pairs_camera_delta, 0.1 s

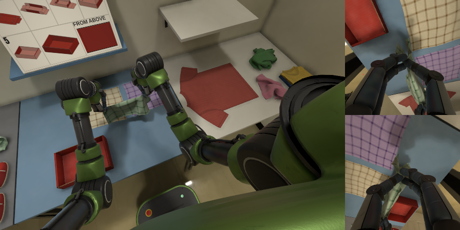R -133 -106 798, 0 50 87, 76 56 -32, 0, tips 0 -7 145, 12 3 146, -12 3 146. L -315 -31 755, 0 50 86, 3 -86 50, 0, tips 0 12 143, 12 1 145, -12 3 145. Base. Camera 842, 0 -50 -86

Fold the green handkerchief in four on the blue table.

R: position x=+0 y=+0 z=+0 rotation rx=+0.0 ry=+0.1 rz=+0.0 thumb thumb_x=+0 thumb_y=+27 thumb_z=-16 index index_x=+0 index_y=-21 index_z=-11 middle middle_x=+0 middle_y=-21 middle_z=-11 | L: position x=-1 y=+0 z=+0 rotation rx=+0.0 ry=-0.1 rz=+0.0 thumb thumb_x=+0 thumb_y=-20 thumb_z=-10 index index_x=+0 index_y=+16 index_z=-9 middle middle_x=+0 middle_y=+16 middle_z=-10 | base forward=+0 left=+0 turn_left=+0.0
